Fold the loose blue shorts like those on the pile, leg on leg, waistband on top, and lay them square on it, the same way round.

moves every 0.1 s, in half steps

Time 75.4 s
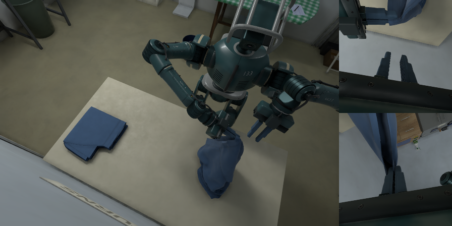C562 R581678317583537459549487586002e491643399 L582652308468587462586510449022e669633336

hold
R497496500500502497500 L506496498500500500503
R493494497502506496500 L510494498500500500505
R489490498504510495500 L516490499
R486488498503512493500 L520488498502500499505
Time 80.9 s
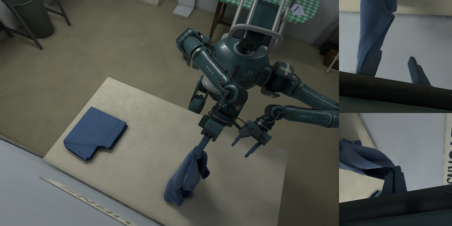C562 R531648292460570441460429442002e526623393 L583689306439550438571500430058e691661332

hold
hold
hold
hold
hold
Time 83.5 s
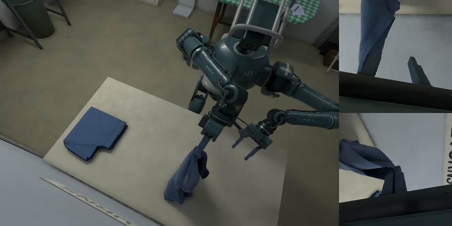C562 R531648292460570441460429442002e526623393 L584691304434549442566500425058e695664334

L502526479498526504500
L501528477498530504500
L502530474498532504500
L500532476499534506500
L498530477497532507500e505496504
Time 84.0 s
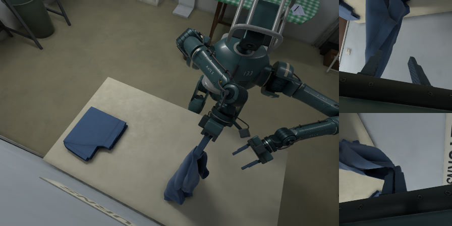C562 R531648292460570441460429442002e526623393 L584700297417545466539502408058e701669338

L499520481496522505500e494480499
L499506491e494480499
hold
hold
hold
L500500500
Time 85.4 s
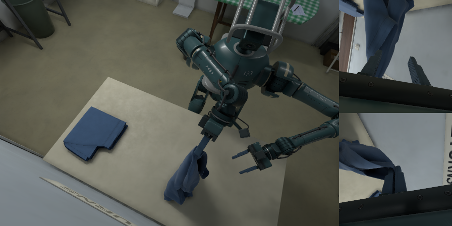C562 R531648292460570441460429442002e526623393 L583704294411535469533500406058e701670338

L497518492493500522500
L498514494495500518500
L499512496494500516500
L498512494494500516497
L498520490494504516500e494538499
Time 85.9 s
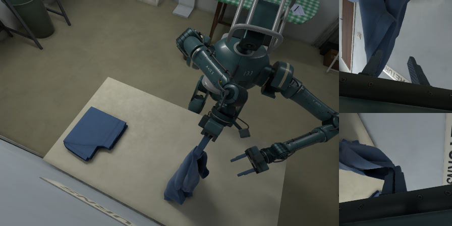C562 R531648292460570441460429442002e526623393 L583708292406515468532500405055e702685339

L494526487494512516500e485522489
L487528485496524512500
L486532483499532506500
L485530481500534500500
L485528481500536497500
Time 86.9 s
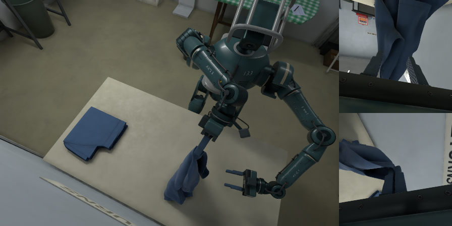C562 R531648292460570441460429442002e526623393 L575721284405513528472499404052e673682321

L479510498498534494500
L480508499498532494500
L483504500498528497500
L487502502499520498500
L490500502499514498500
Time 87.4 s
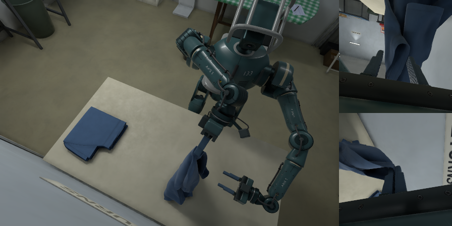C562 R531648291460570441460429442002e526623393 L570723284416517551448499414052e652687317

L496500501499508498500
L498500501
hold
hold
L493500497500500500503
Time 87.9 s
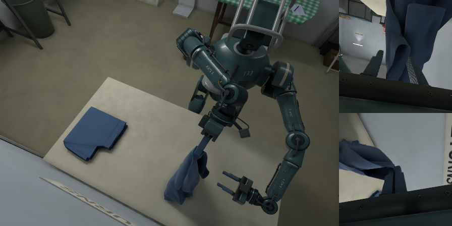C562 R531648292460570441460429442002e526623393 L570723284417518553446499416052e649688317

L483502497500500500515
L474504498
L469506497500500500518
L466506500
L463506504500500500508
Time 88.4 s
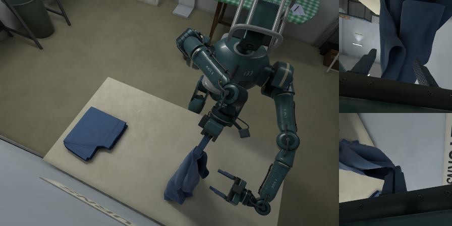C562 R531648291460570441460429442002e526623393 L563724283417518553446499416080e641691318

L465508510
L466508514
L467508516
L467508519
L469506519
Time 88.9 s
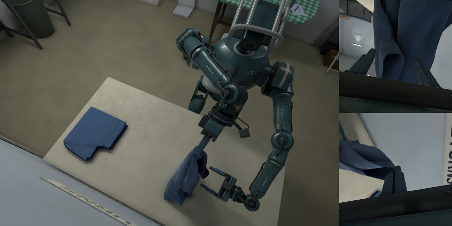C562 R531648291460570441460429442002e526623393 L552727288417518553446500416084e636693318

L474506518e493494500
L480504514e493492500
L485502510
L493502505
hold
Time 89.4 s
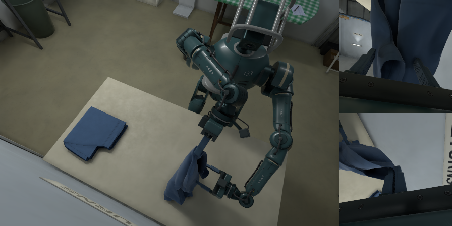C562 R531648292460570441460429442002e526623393 L548728290417518553446499416084e634692319

hold
L501500502
hold
hold
hold
L503500500500500500490
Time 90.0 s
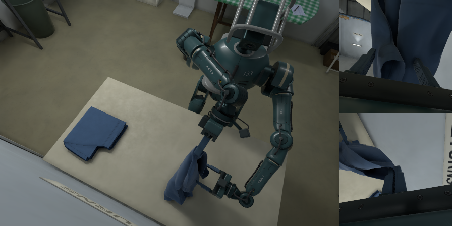C562 R531648292460570441460429442002e526623392 L548728291417518553446499416084e635691318

L504500502500500500479
L504498502
L504498502500500500478
L504500502
hold
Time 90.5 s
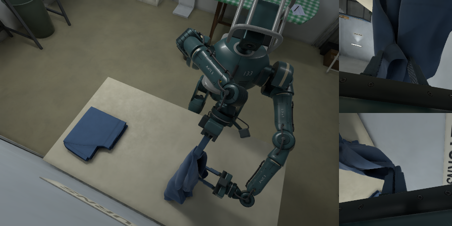C562 R531648292460570441460429442002e526623392 L549728291417518553446499416052e636691318

hold
L501500502500500500490
hold
hold
hold
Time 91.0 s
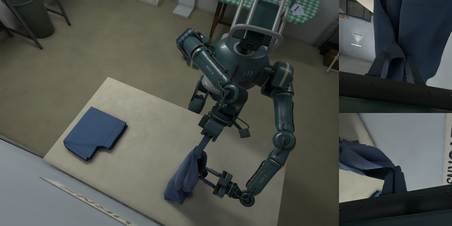C562 R531648292460570441460429442002e526623392 L549728291417518553446499416042e637691318

hold
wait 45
L500498500500500500490
hold
hold
L501500502500500500497
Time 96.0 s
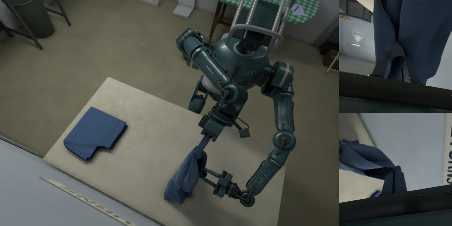C562 R531648292460570441460429442002e526623392 L549727291417518553446499416029e637690318

hold
L500500500
L500500500500500500490
L500500500500500500490
L500500500
hold
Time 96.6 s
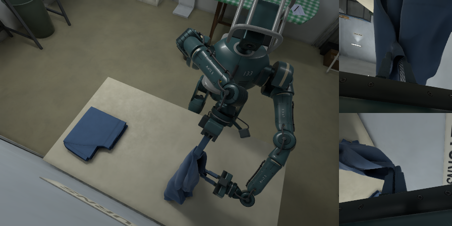C562 R531648292460570441460429442002e526623392 L549727291417518553446499416019e637690318

L498500501500500500490
hold
hold
hold
L501500502500500500495
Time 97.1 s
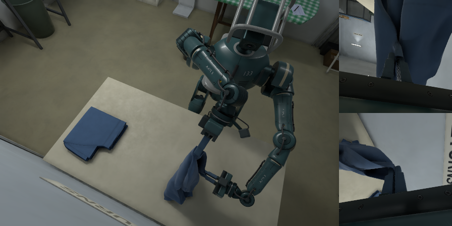C562 R531648292460570441460429442002e526623392 L549727291417518553446499416008e637690318

hold
L500500500
hold
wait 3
R500498507502502499500 L503498500497500500500
R499498513500504497500 L506496501496502501500
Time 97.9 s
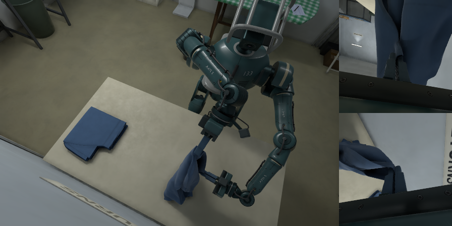C562 R531648292460571442460429442002e526623393 L549727292417518553446499416003e638690318

R499498520500506497500 L508494501493502500500
R499498523502508496500 L507494503490502500500
R500498527503510493500 L510494503488502501500
R500498532503510493500e498486518 L511492502487504499500
R499498537504510495500e499484523 L511488502484504499500
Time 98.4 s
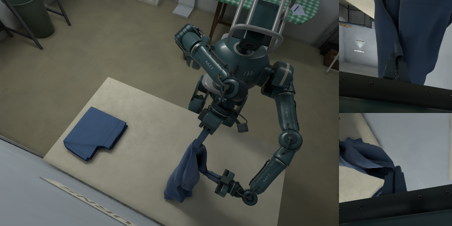C562 R531648299459574446453432444002e524620396 L552726292418523553444491418003e641686317

R497498541503512493500e493486522 L512488504484504499500
R498498543503514490500e491488521 L513486501483504500500
R501498546506516491500e493486522 L513484501480506499500
R500500549506518491500e493486525 L513484501477506499500
R500500552505518489500e492488527 L511482502476506500500
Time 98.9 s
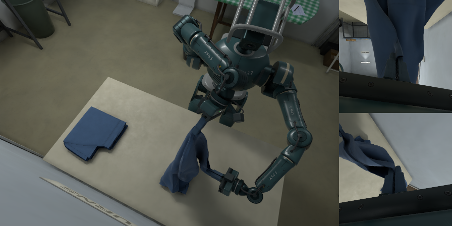C562 R530647309458578454442438448002e522616403 L555722293421533552441479422003e646678316

R499500554505520489500 L508478501476506500500
R500498556505520489500 L507476500474506498500
R503500557506520488500 L506474498473506500500
R502500555505522487500 L502474499473506500500
R502500552505522487500 L498472497473508500500e502462506
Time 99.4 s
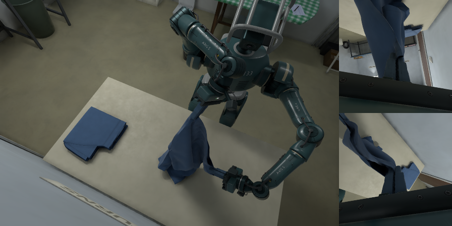C562 R530648326459585467425448459002e519614410 L557715293424547545436459435003e651669317

R504500551506520488500 L497470495473508500500e497460507
R503502549505520489500 L492468496474506498500
R503500549505520489500e497492527 L491466494473506500500
R504500548506520488500 L489466495473506500500
R505500545506520488500 L487464492473506500500
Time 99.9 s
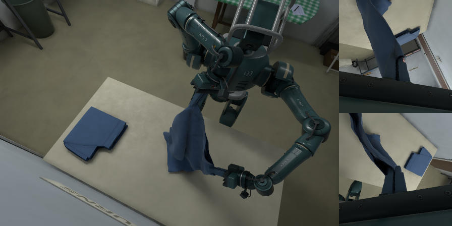C562 R531648340463591479413459473002e517612417 L555706291427558536432445451003e650659319

R507502544506520488500 L487464492473506500500
R507502544506520488500e478506511 L487462492474506501500
R507500541505520489500e477508509 L485462493476506500500
R508502539505522489500e486502515 L481462494473506500500
R508502539505522487500e493498517 L478462493473506500500
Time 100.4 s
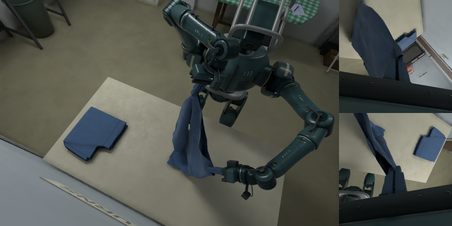C562 R532649352470595490405469489002e512612421 L550696289429567524429435471003e647651322

R508502539506520488500 L474460494473506500500
R506502537506520488500 L468458496473506500500
R508504536506520488500e481506511 L463456496473506500500
R510504535506520488500e476512507 L460456499473506500500
R510504532505520489500e480510509 L458458500473506500500
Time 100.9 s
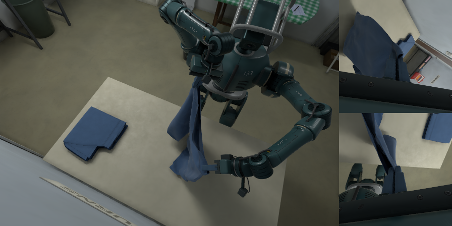C562 R534650362481598500402481506002e508613425 L541684288431572510427432493003e640643326

R510502532505520489500 L458458503473506500500
R513502530505520487500e482508510 L459456504473506500500
R512504528505520487500e478512503 L460458509473506500500
R513504525506520488500e481510504 L461460510471506501500
R514504524506520488500e481512504 L460462513473506500500
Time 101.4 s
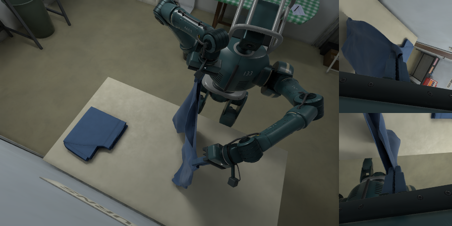C562 R537651370492599508404491525002e503616427 L530673290432573495427434515003e630636332

R517504525506520488500e478516501 L460462516473506500500
R513504522506520488500e482512505 L460462516473506500500
R512504521505518489500e487506509 L460464516476506500500
R513504518505516489500e483510507 L460466516477504502500e471492521
R511504516506516491500e480516499 L463470516478504501500
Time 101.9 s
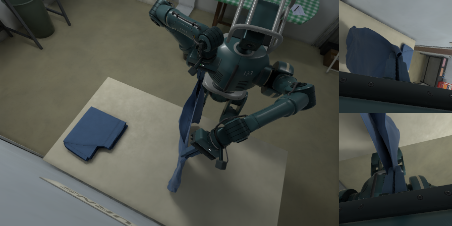C562 R541653375504599512409499542002e498619429 L519663295432571482428440534003e622632339

R510504515506514491500e484512501 L466472514480504499500
R510502515504512492500e490506507 L469474512481502501500
R511502512503510493500e489508505 L472478512484502501500
R510502510503508493500e488510501 L475480510486502500500
R509502509505508494500e489510498 L479484508486502500500
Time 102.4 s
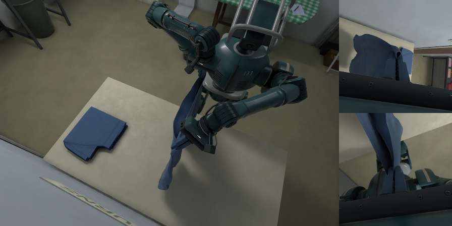C562 R543654378512598514415503553002e494622429 L510656300432569474429447546003e615630345

R507502510504506495500e488510496 L480486507488502501500
R506502508502504496500 L483488504491500501500
R505502507502504496500 L488492501491500501500
R506500505 L493494497
hold
